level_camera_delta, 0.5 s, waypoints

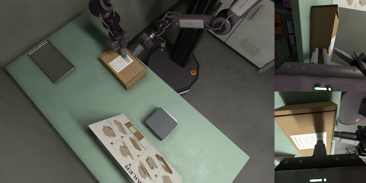R -60 806 499, 23 94 -26, 74 0 67, 0. L -5 852 533, -68 37 -63, -28 -93 -25, 13. Base. Camera 902, 1 94 34, 100 -1 0

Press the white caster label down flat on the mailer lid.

R467500421500500500500 L500500500500500500500 B500500500
